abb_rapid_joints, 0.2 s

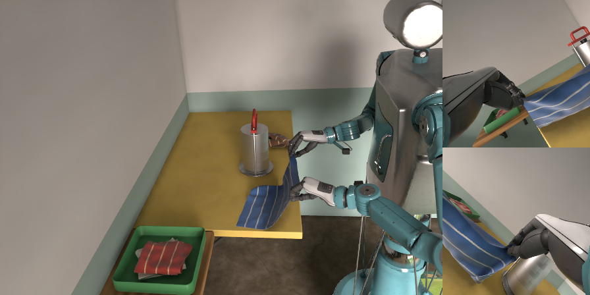R joints 0 38 -48 136 132 56 -113, 400 -123 157, 66 11 -74, 73 12 67, 0, tips 14 37 125, 19 52 126, 4 49 127. L joints 2 53 -48 136 131 43 -85, 397 138 158, 61 -36 -70, -74 6 -67, 0, tips 14 -42 124, 23 -49 125, 5 -48 125. Torso joints 333. Base. Camera 438 1082 865, 16 -86 -48, -99 -14 -8
T_ROB_R: MoveAbsJ [0.0,37.5,-48.0,136.5,132.1,55.8,-113.2], vmax, fine, tool0;
T_ROB_R: g_MoveTo 0.0;
T_ROB_R: Set_thumb [14.2,37.1,125.5];
T_ROB_R: Set_index [18.9,51.8,125.9];
T_ROB_R: Set_middle [3.9,48.7,126.5];
T_ROB_L: MoveAbsJ [1.8,52.9,-47.9,135.5,130.6,43.1,-84.8], vmax, fine, tool0;
T_ROB_L: g_MoveTo 0.0;
T_ROB_L: Set_thumb [13.9,-42.1,124.3];
T_ROB_L: Set_index [23.3,-49.1,125.4];
T_ROB_L: Set_middle [4.6,-47.6,125.1];
Set_torso [332.8];
Set_base [0.0,0.0,0.0];

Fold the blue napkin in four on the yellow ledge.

T_ROB_R: MoveAbsJ [1.5,38.5,-49.8,136.0,132.0,56.9,-111.6], vmax, fine, tool0;
T_ROB_R: Set_thumb [16.8,58.2,117.7];
T_ROB_R: Set_index [19.4,37.6,120.0];
T_ROB_R: Set_middle [4.6,41.1,122.6];
T_ROB_L: MoveAbsJ [2.7,53.2,-49.0,134.9,130.3,43.4,-83.8], vmax, fine, tool0;
T_ROB_L: g_MoveTo 0.5;
T_ROB_L: Set_thumb [16.9,-57.3,118.5];
T_ROB_L: Set_index [19.9,-37.0,120.6];
T_ROB_L: Set_middle [4.8,-43.2,122.6];
Set_torso [341.6];
